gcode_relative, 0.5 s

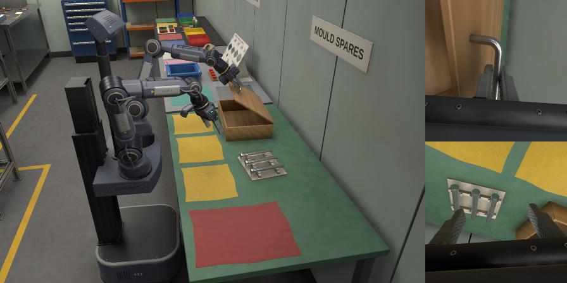R 441 -208 214, 40 7 -92, -46 88 -13, 92. L 629 202 238, 68 0 -73, 73 0 68, 10. Base. Camera 314 -1564 948, 8 86 -51, 99 -10 -2

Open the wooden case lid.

T1 G91 G1 X38.4 Y28.8 Z9.6 A-2.0 B-11.7 C13.8 S89.0
T2 G91 G1 X32.3 Y0.0 Z23.3 A0.0 B0.0 C0.0 S7.2
